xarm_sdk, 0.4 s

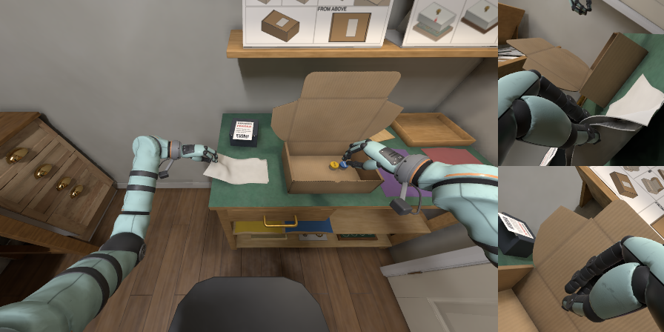R 436 -266 200, 45 21 -86, 78 37 50, 1, tips 12 33 104, 18 46 105, 3 47 105. L 541 126 76, 21 -55 -81, -1 83 -56, 0, tips 13 -34 106, 17 -44 106, 5 -43 106. Base. Head 0 43. Camera 153 -1 537, 62 0 -79, 0 -100 0
right.set_servo_cartesian([436.5, -265.9, 199.9, 149.9, 0.1, 115.5])
right.set_gripper_position(12)
right.move_thumb(12.2, 32.7, 104.4)
right.move_index(17.8, 46.4, 105.4)
right.move_middle(3.5, 46.5, 105.1)
left.set_servo_cartesian([541.1, 126.4, 76.5, -145.3, 9.9, -172.5])
left.set_gripper_position(0)
left.move_thumb(12.5, -33.6, 105.7)
left.move_index(17.0, -44.1, 106.0)
left.move_middle(4.6, -43.2, 106.5)
base.move(0.0, 0.0, 0.0)
head.move(-0.1, 43.0)

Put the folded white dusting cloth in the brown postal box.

right.set_servo_cartesian([436.6, -265.8, 199.9, 149.9, 0.2, 115.5])
right.set_gripper_position(9)
right.move_thumb(12.4, 33.2, 104.5)
right.move_index(17.6, 45.6, 105.4)
right.move_middle(3.5, 46.2, 105.5)
left.set_servo_cartesian([539.6, 116.1, 108.3, -157.0, 11.1, -174.6])
left.set_gripper_position(5)
left.move_thumb(15.0, -60.4, 94.0)
left.move_index(16.2, -26.0, 98.1)
left.move_middle(4.3, -33.8, 101.5)
head.move(-0.2, 43.0)
